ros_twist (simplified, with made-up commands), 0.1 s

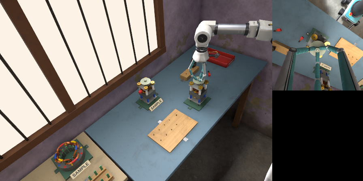R 567 -318 197, 1 1 -100, 0 100 1, 12, tips 0 -13 198, 11 6 198, -11 6 198. Base. Camera 95 497 1004, 59 -43 -68, -69 -71 -15

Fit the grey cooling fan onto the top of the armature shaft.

twist: {linear: {x: 0.000, y: 0.000, z: -0.008}, angular: {x: 0.00, y: 0.00, z: 0.00}}
gripper: {position: 0.001}
thumb: {thumb_x: 0.000, thumb_y: 0.000, thumb_z: 0.000}
index: {index_x: 0.000, index_y: 0.000, index_z: 0.000}
middle: {middle_x: 0.000, middle_y: 0.000, middle_z: 0.000}
cmd_vel: {linear: {x: 0.000, y: 0.000}, angular: {z: 0.00}}
